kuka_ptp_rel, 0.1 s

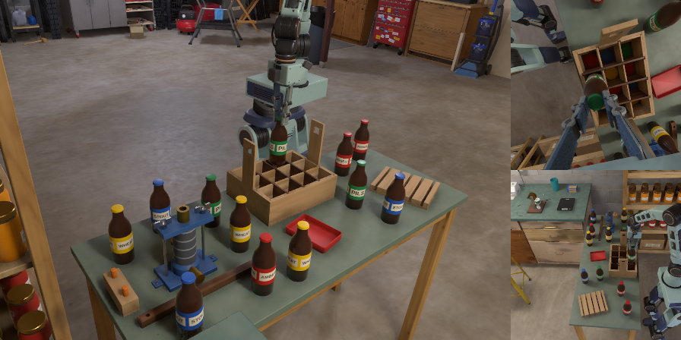R joints 28 12 -29 123 8 46 -145, 252 -307 258, 1 0 -100, 99 -12 1, 28. Torso joints 431. Base. Camera 1082 -1294 779, -60 63 -49, 71 70 5

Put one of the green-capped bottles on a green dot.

PTP_REL {A1 0.48, A2 1.25, A3 0.41, A4 0.48, A5 0.95, A6 -1.53, A7 -0.81}
GRIP(0.0)
